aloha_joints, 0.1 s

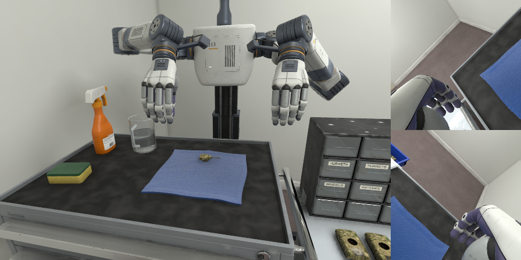R joints 96 22 -93 74 -112 66 -130, 703 -68 179, -1 0 -100, 99 13 -1, 36, tips 15 22 124, 21 72 125, 4 73 125, -12 74 122, -27 76 109. L joints 58 33 -38 95 44 -90 26, 644 200 164, 0 1 -100, -99 17 1, 36, tips 15 -22 124, 21 -72 126, 4 -73 125, -12 -74 122, -28 -76 109. Torso joints 797. Base. Camera 1203 120 331, -91 -22 -35, -22 97 -4
[1.020, 0.581, -0.665, 1.658, 0.767, -1.566, 0.458, 0.37, 0.015, -0.022, 0.124, 0.021, -0.072, 0.126, 0.004, -0.073, 0.125, -0.012, -0.074, 0.122, -0.028, -0.076, 0.109, 1.670, 0.390, -1.619, 1.298, -1.955, 1.146, -2.266, 0.37, 0.015, 0.022, 0.124, 0.021, 0.072, 0.125, 0.004, 0.073, 0.125, -0.012, 0.074, 0.122, -0.027, 0.076, 0.109, 0.797, 0.000, 0.000, 0.000]

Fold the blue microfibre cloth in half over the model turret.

[1.069, 0.453, -0.720, 1.456, 0.715, -1.462, 0.394, 0.39, 0.015, -0.021, 0.125, 0.021, -0.073, 0.126, 0.004, -0.073, 0.125, -0.012, -0.074, 0.122, -0.027, -0.076, 0.109, 1.613, 0.382, -1.623, 1.189, -1.954, 1.049, -2.372, 0.39, 0.015, 0.021, 0.125, 0.021, 0.073, 0.125, 0.004, 0.073, 0.125, -0.012, 0.074, 0.122, -0.027, 0.076, 0.109, 0.797, 0.000, 0.000, 0.000]
